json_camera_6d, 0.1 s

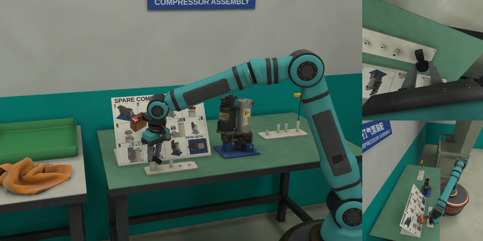R -112 146 1541, -12 89 43, -69 24 -68, 30. Camera 1444, 0 -95 -32
{"arm": {"position": [-0.112, 0.146, 1.541], "rotation": [0.712, 0.380, -0.590, -0.692, 0.235, -0.683], "gripper": 0.030}}

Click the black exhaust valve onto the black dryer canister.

{"arm": {"position": [-0.112, 0.139, 1.539], "rotation": [0.712, 0.382, -0.589, -0.691, 0.234, -0.683], "gripper": 0.000}}
